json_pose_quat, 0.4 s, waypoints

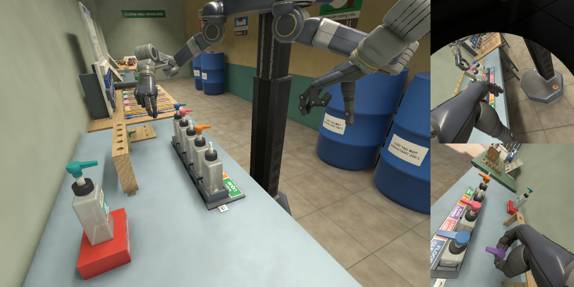R 487 -100 973, 0 0 -100, 55 83 0, 17, tips 15 31 124, 24 63 125, 6 64 125, -10 43 56, -22 42 51. L 242 449 1036, -1 0 -100, 0 100 0, 94, tips 15 8 124, 24 -101 125, 6 -101 125, -10 -40 66, -21 -39 60. Base. Camera 759 663 1222, -53 -71 -46, -79 62 -5
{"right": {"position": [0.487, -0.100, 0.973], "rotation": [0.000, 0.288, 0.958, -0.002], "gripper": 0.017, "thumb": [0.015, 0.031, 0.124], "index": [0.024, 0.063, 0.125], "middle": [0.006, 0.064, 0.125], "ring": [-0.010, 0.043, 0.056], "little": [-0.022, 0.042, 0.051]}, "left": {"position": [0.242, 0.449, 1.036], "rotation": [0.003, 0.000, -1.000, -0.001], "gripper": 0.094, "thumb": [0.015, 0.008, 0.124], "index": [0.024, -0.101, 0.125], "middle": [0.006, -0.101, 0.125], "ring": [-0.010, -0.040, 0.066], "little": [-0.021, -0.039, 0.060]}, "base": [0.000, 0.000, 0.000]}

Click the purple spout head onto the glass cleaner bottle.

{"right": {"position": [0.459, 0.035, 1.016], "rotation": [-0.001, 0.268, 0.963, 0.001], "gripper": 0.002, "thumb": [0.017, 0.051, 0.117], "index": [0.022, 0.052, 0.122], "middle": [0.006, 0.054, 0.121], "little": [-0.021, 0.042, 0.051]}, "left": {"position": [0.242, 0.450, 1.036], "thumb": [0.015, 0.008, 0.125], "index": [0.024, -0.101, 0.126]}}
